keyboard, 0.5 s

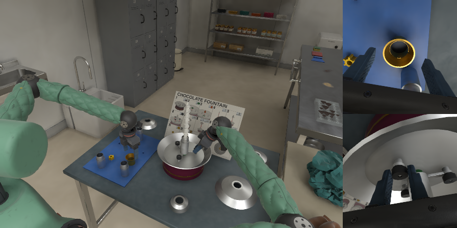R 152 769 879, -46 87 21, -41 0 -91, 26. L -189 804 877, 0 100 0, 71 0 -70, 78. Base. Camera 885, 2 54 84, 100 -3 0

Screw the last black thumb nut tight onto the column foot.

R> a1 e6 x7
